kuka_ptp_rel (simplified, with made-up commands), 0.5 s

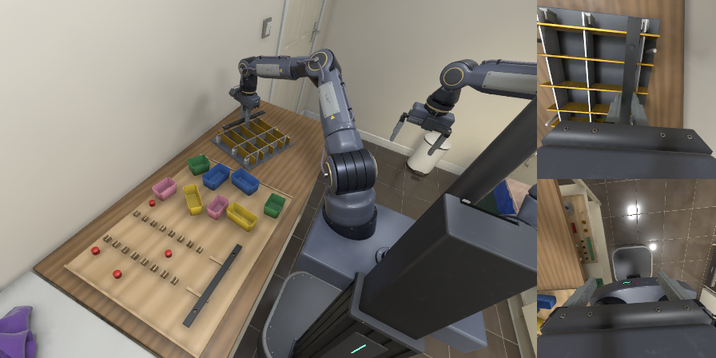R joints -43 25 12 100 -17 74 62, 305 52 283, 0 0 -100, 0 -100 0, 110. L joints 29 54 -63 56 41 71 86, 373 684 94, 0 0 -100, 30 95 0, 17. Torso joints 574. Base. Camera -503 248 695, 68 21 -70, 43 -89 15

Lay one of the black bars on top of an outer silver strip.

L: PTP_REL {A1 6.73, A2 3.86, A3 1.89, A4 -11.78, A5 1.04, A6 4.43, A7 2.76}
L: GRIP(0.1)
